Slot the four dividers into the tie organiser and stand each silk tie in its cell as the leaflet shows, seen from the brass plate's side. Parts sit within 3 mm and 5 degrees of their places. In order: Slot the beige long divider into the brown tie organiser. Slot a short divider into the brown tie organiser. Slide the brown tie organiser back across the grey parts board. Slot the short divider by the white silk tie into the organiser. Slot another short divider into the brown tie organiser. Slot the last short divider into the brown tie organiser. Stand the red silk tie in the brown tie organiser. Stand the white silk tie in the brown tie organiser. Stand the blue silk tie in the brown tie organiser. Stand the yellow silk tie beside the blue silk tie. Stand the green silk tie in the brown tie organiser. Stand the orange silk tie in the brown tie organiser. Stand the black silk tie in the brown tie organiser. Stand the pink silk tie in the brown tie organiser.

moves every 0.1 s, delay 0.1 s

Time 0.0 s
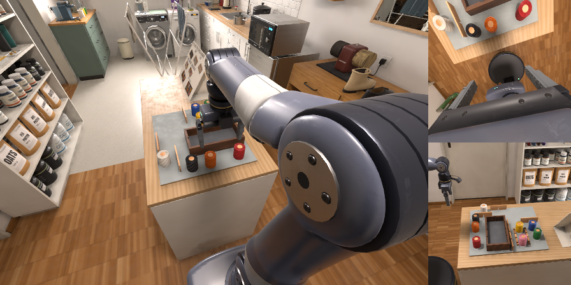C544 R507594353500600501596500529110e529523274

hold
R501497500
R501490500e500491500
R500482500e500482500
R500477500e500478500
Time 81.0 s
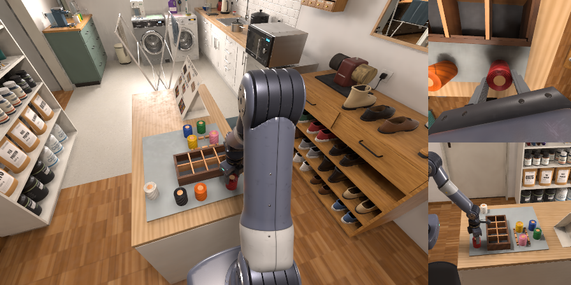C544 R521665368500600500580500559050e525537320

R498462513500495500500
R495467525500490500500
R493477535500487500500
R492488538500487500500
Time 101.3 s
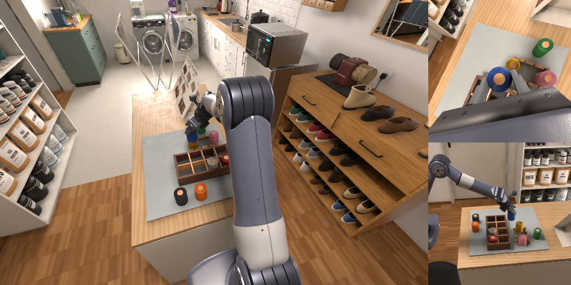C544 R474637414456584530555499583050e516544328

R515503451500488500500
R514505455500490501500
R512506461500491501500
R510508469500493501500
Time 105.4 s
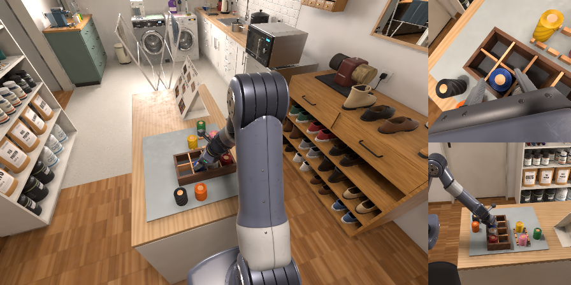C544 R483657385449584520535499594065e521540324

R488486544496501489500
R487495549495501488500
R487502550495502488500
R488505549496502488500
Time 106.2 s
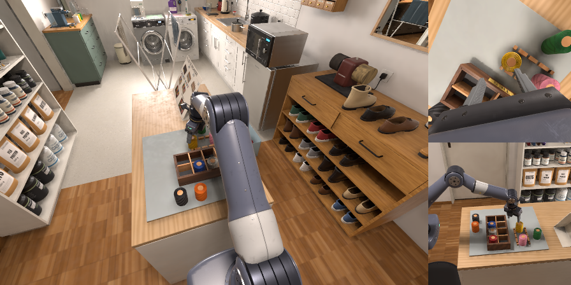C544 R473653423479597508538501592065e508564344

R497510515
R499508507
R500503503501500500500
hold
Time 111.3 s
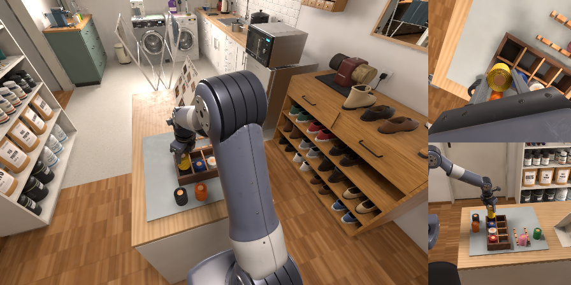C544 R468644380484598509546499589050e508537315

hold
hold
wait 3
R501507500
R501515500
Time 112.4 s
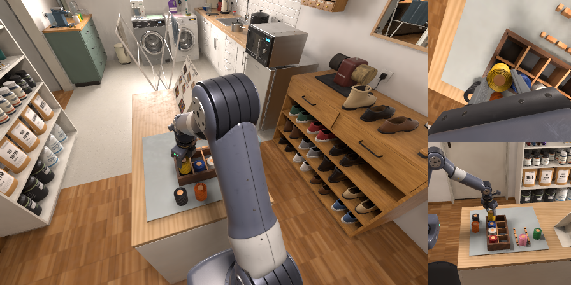C544 R468652380485598509547500588050e506540319

R501518499
R501515499
R501511499
R501508499
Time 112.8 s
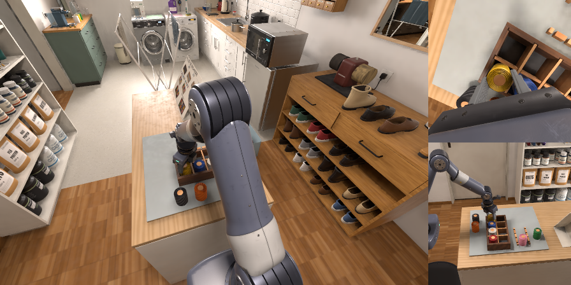C544 R468661380485598509547499588050e504543323

hold
R501500500
hold
hold
R501500500500500500515
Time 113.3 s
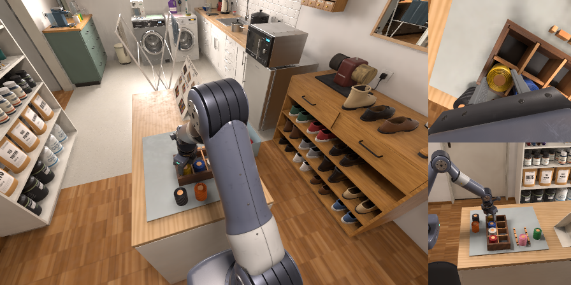C544 R468663380484598509547500588050e503544324

hold
hold
hold
hold
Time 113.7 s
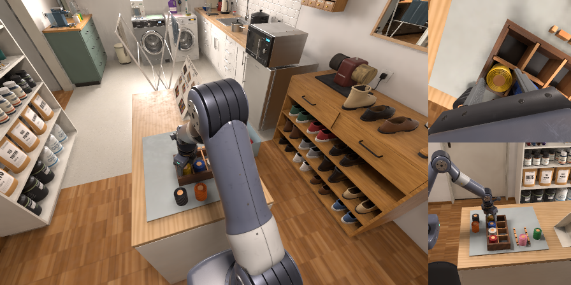C544 R468663380485598509547500588065e503544324

hold
R500487499
R501475502501501500500
R504471516502505501500
R506475533504510502500
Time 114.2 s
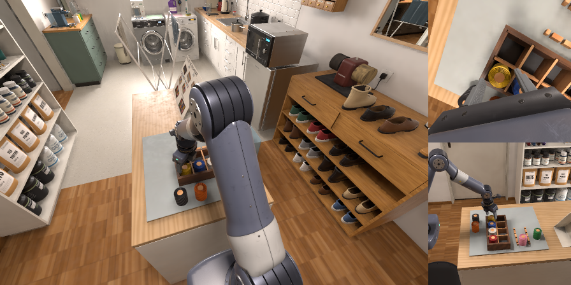C544 R468656382484598510549499587065e504542321

R508484546506513502500
R509492551506515502500
R510497553507515503500
R510498554507515504500
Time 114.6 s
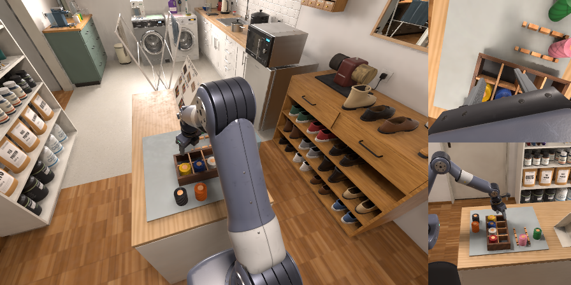C544 R471650402484597521566494575065e507544325

R510499553507515505500
R510501553508515505500
R510502553508515505500
R510502552507514506500
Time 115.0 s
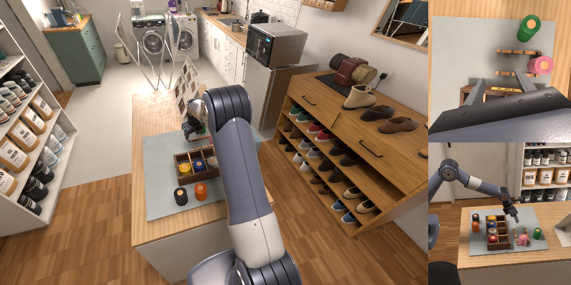C544 R476650426484593534581492558065e508553335

R509503553507514506500
R509505552507514506500
R508506547506512506500
R508507542506510506500
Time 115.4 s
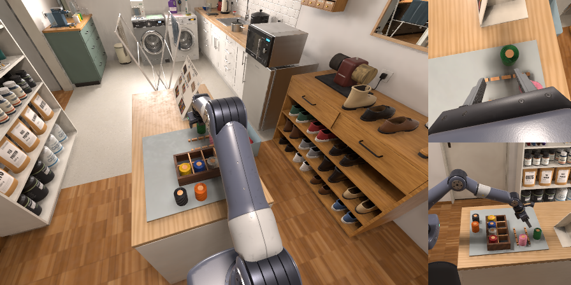C544 R479652449485587546592496539065e509566346

R507508533505507504500
R505508524503505503500
R503507516
R502506508
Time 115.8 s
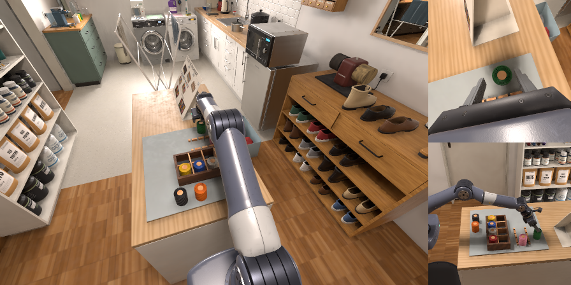C544 R482656463484584552596500529065e510580353

R501503502501500500500
hold
hold
hold
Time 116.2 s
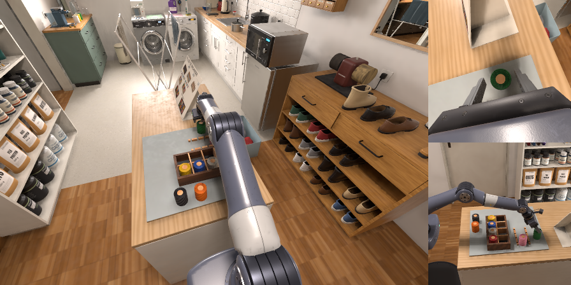C544 R482657464485584552596500529065e510584355

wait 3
R500505500
R499510500
R499513499
R500511499
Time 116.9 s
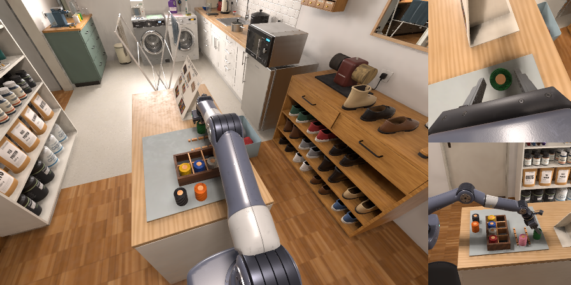C544 R482660464484584552596500529065e510585355

R501509499
R501506499
hold
R501500499
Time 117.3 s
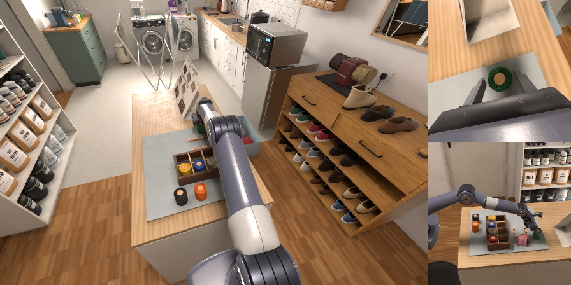C544 R482664464484584552596500529065e509587356

R501499499500500500478
hold
hold
hold
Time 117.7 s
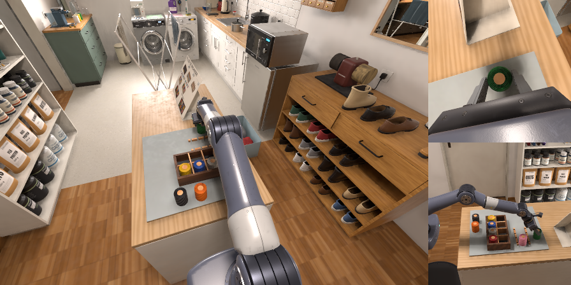C544 R482664464485584552596500529051e509587356

hold
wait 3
R501486499
R502472496500501500500
R508462486500504500500
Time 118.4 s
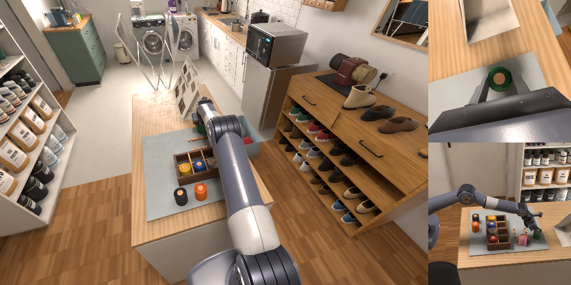C544 R482662464485584552596500529050e510586356

R514460474500508500500
R520464463499511500500
R523473457498513500500
R525480454499514500500
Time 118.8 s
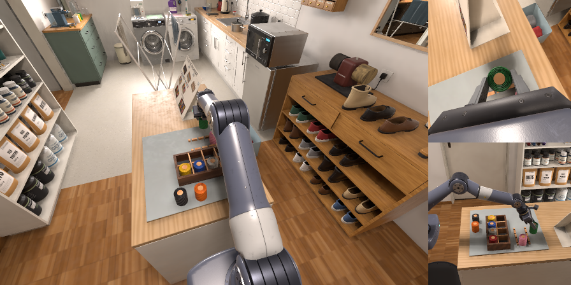C544 R487647454490584554598500519050e511566347

R526484452500514500500
R527489450500514500500
R527493451499514499500
R526497454500513499500
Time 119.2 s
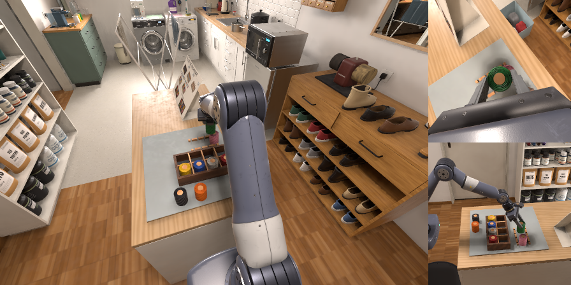C544 R498640434501584555600500498050e515547332

R523500459500512500500
R519503465500510500500
R514505474500506500500
R509507483500503500500
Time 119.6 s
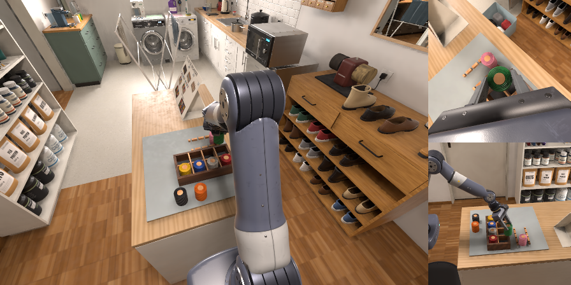C544 R508640416511584554598500480050e517538321

R506507491500502500500
R503505496
hold
hold
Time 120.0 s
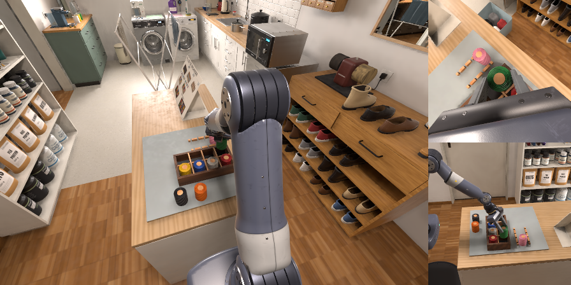C544 R511643411513584554597500477050e518537319

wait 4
R501507499
R501515499
R501520499
R501521498
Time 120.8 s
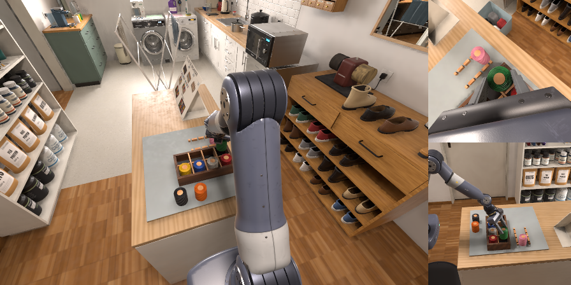C544 R511646411513584553597500477050e518539321

R501522499
R501522499
R501518499
R500514499
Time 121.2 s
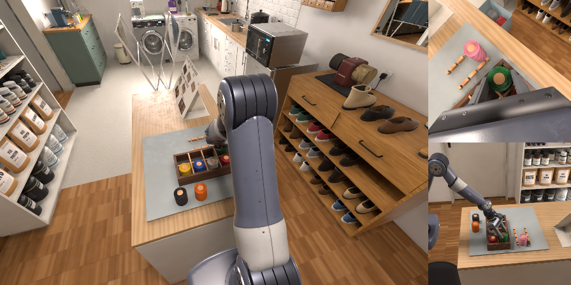C544 R511656411513584553597500477050e516543327

R500511499
R500507499
R501504499
hold
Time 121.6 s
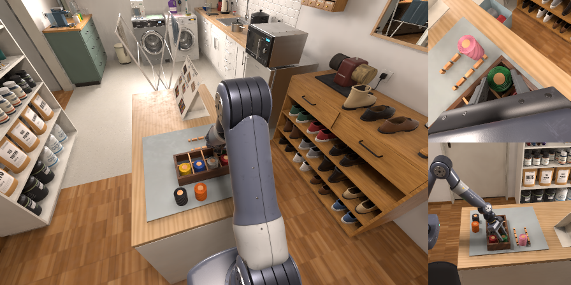C544 R511661411513583554597500477050e515546330

hold
R501500499500500500516
hold
hold
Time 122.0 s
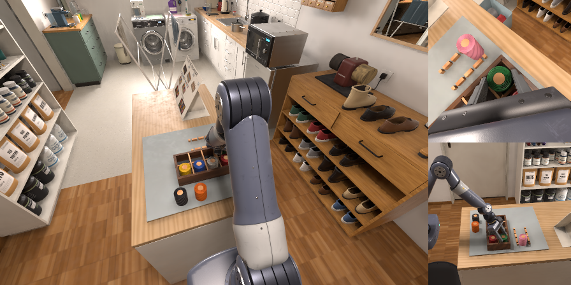C544 R511662411513584553597500477058e515546330

hold
hold
hold
R500488498
R498478494499501501500
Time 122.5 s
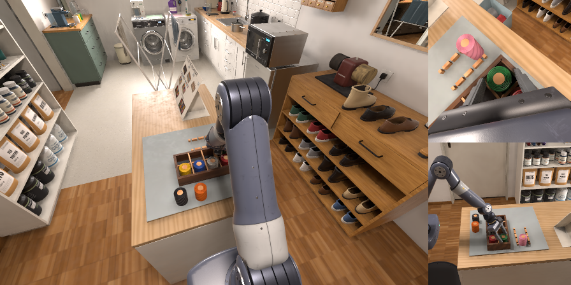C544 R511662411513584553597500477066e515546330

R492477479494502503500
R486483464489503504500
R481488455486504505500
R479494451485504505500
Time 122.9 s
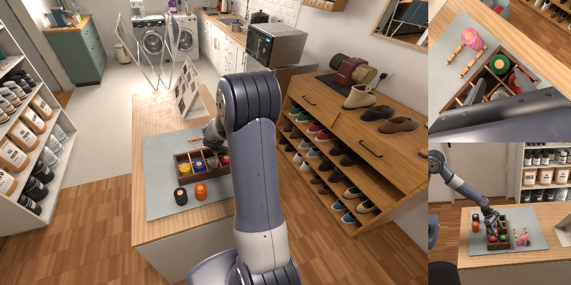C544 R506653400511589544596502474066e516539322

R479498450485504505500
R480501450485505505500
R481502451485505505500
R481503452486504505500
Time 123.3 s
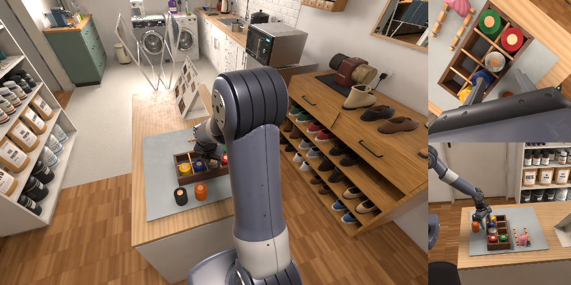C544 R497652378506597522594502467066e514534313

R482506456487503504500
R485507462489503503500
R489508470491503502500
R492509477494502501500
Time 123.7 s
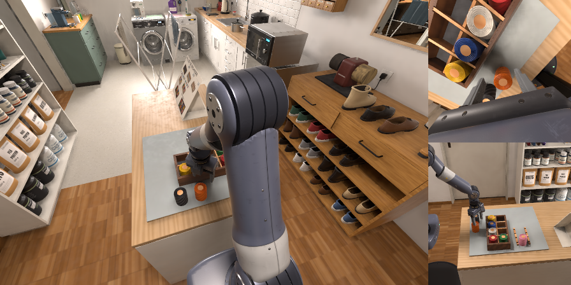C544 R490655361501600505592501462066e513533309

R495509486497501501500
R498507493
R500504497
hold
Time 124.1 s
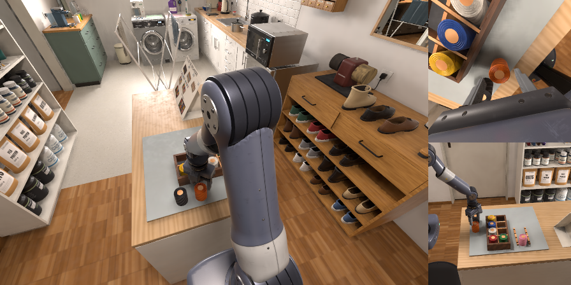C544 R488658355500600501592500461066e511533309

hold
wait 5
R500506500
R500512500
R500514499499500500500
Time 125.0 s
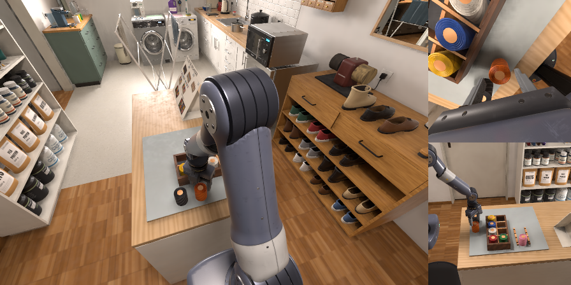C544 R487660355500600501592500461066e510534310

R501513499
R501511500
R501507500
R501503500
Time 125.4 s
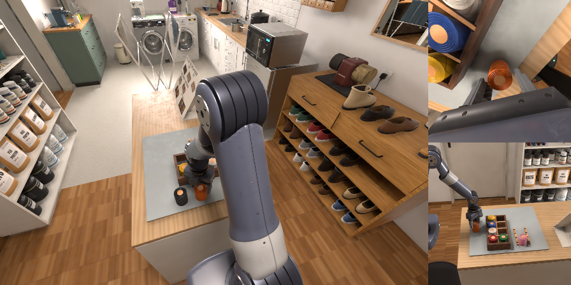C544 R487666355500600500592500461066e508537315

R501501499
hold
R500500499500500500478
hold
